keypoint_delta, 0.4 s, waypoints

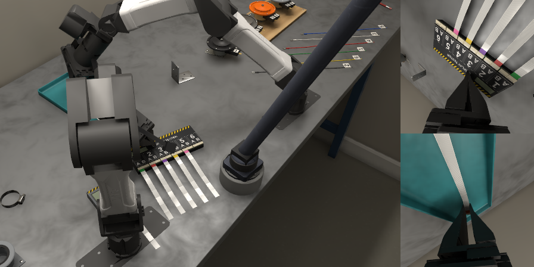R -309 773 911, -59 80 10, -65 -39 -65, 10. L -82 764 715, 26 84 47, -61 52 -60, 0. Camera 795, 3 71 70, 100 -4 0

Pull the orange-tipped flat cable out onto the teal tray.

R500500500510506510490494490 L501499501
